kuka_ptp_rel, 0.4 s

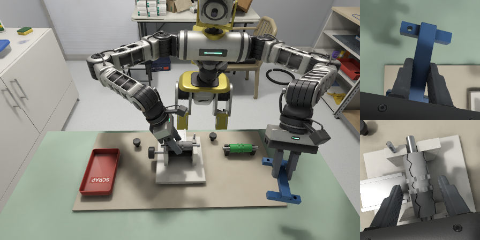R joints 92 47 -86 95 -73 71 -50, 490 -130 940, 8 47 -88, 99 7 12, 52. L joints 101 26 -85 67 -101 78 35, 644 146 1030, 49 -7 -87, -13 -99 0, 21. Torso joints 336. Camera 931 -114 1498, -71 -2 -71, -4 100 2

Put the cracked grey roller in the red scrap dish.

R: PTP_REL {A1 -0.47, A2 -0.44, A3 -0.17, A4 -0.23, A5 -0.41, A6 -0.51, A7 0.04}
L: GRIP(0.0)
